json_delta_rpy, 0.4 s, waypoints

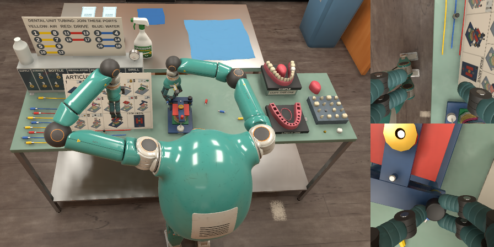R 485 67 120, 0 1 -100, -22 98 1, 10, tips 0 -13 144, 12 15 145, -12 13 146. L 287 334 308, 0 0 -100, 99 -12 0, 53, tips 0 36 145, 12 -34 147, -12 -34 147. Base. Camera -597 254 1387, 57 -15 -81, -17 -98 6

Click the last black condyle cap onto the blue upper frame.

{"right": {"position": {"x": -0.2, "y": -0.1, "z": -9.0}, "rotation": {"roll": -0.2, "pitch": 0.2, "yaw": 0.0}, "grip": 0.13, "thumb": {"thumb_x": 0.0, "thumb_y": -4.2, "thumb_z": -0.1}, "index": {"index_x": 0.0, "index_y": 3.7, "index_z": 0.1}, "middle": {"middle_x": 0.0, "middle_y": 4.0, "middle_z": 0.0}}, "left": {"position": {"x": 29.3, "y": 33.7, "z": -76.8}, "rotation": {"roll": 0.1, "pitch": 0.3, "yaw": 25.1}, "grip": 0.20, "thumb": {"thumb_x": 0.0, "thumb_y": -13.8, "thumb_z": 0.1}, "index": {"index_x": 0.0, "index_y": 12.4, "index_z": 0.0}, "middle": {"middle_x": 0.0, "middle_y": 12.5, "middle_z": 0.0}}, "base": {"forward": -0.1, "left": 0.1, "turn_left": 0.0}}
